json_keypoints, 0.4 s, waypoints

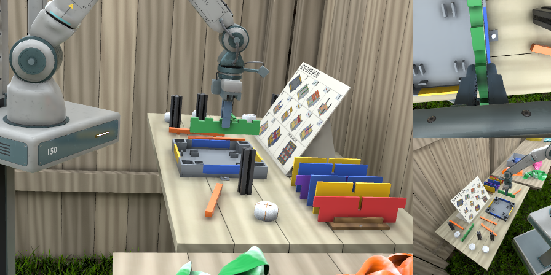R 468 271 154, 0 0 -100, 58 -81 0, 11. Base. Camera 1093 -1108 544, -42 86 -28, 88 46 8
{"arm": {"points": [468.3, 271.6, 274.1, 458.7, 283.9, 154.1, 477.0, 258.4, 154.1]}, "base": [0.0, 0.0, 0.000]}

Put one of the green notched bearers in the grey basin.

{"arm": {"points": [438.6, 319.2, 200.4, 432.9, 327.6, 80.4, 444.9, 311.2, 80.4]}}
